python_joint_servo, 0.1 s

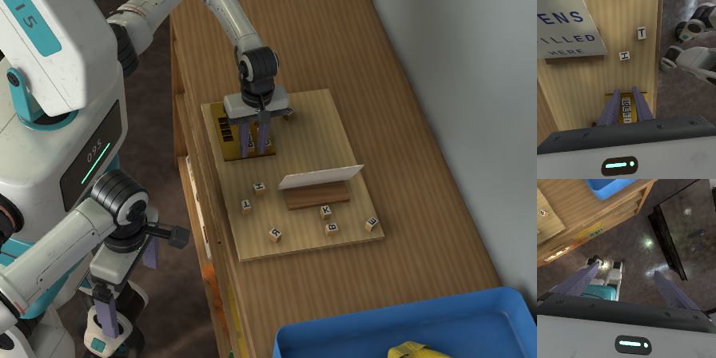R joints 137 50 -100 119 -51 99 -111, 316 -196 310, 0 0 -100, 0 -100 0, 128. L joints 109 88 -115 131 -94 85 -7, 311 363 71, -1 1 -100, -77 -64 0, 29. Torso joints 393. Base. Camera 706 -800 1507, -18 60 -78, 93 37 7
right.servo_j([2.394, 0.877, -1.750, 2.083, -0.892, 1.720, -1.931])
right.gripper.move(0.128)
left.servo_j([1.901, 1.534, -2.013, 2.283, -1.635, 1.487, -0.129])
left.gripper.move(0.029)
torso.move(0.393)
base.move(0.000, 0.000, 0.000)

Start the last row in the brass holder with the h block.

right.servo_j([2.397, 0.876, -1.748, 2.081, -0.889, 1.722, -1.931])
left.servo_j([1.937, 1.339, -2.091, 2.241, -1.610, 1.387, 0.033])
torso.move(0.392)
